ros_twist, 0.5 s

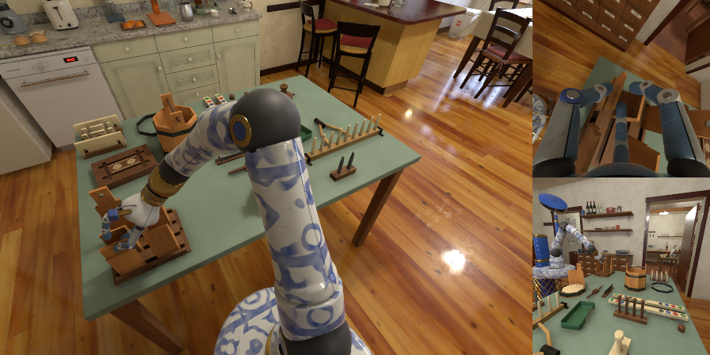R 478 292 161, -2 77 -64, 100 2 -1, 29, tips 0 -22 147, 19 11 147, -21 12 147. Base. Camera 11 113 730, 61 -33 -72, -47 -88 0

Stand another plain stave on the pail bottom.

twist: {linear: {x: 0.000, y: 0.011, z: -0.036}, angular: {x: -0.01, y: 0.01, z: 0.01}}
gripper: {position: 0.011}
thumb: {thumb_x: 0.000, thumb_y: 0.016, thumb_z: 0.000}
index: {index_x: -0.014, index_y: -0.008, index_z: 0.000}
middle: {middle_x: 0.011, middle_y: -0.007, middle_z: 0.000}
cmd_vel: {linear: {x: 0.000, y: 0.000}, angular: {z: 0.000}}
